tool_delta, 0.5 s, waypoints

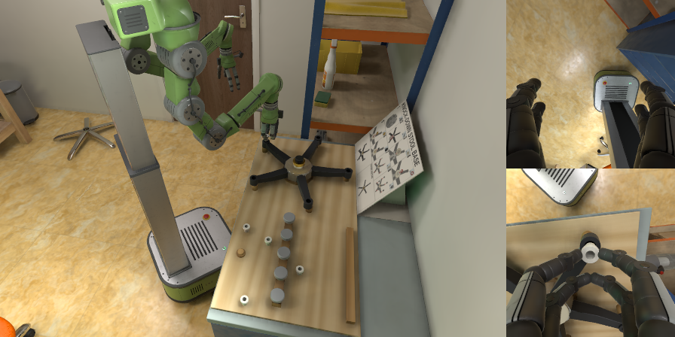R 56 889 1125, 0 100 0, 28 0 96, 18, tips 18 -17 146, 18 17 146, -18 6 143, -18 -6 143. L -142 828 1491, 0 100 0, 48 0 -88, 126, tips 18 74 147, 18 -74 147, -18 -74 147, -18 74 147. Base. Camera 991, -1 70 72, 100 2 0

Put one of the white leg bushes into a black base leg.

R500500517500500500485t501512495i501481492m500491496r500509496 L500500500500500500500i500500500m500500500 B500500500
